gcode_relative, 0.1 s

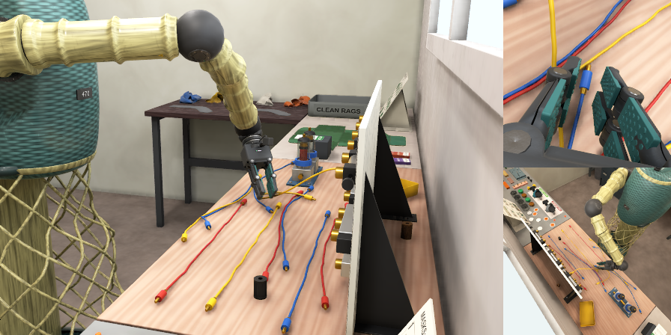R 628 239 58, 46 -53 -71, -76 -66 0, 26. Camera 1090 -1113 527, -34 90 -27, 94 35 0

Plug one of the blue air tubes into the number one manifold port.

G91 G1 X2.4 Y-3.2 Z-3.1
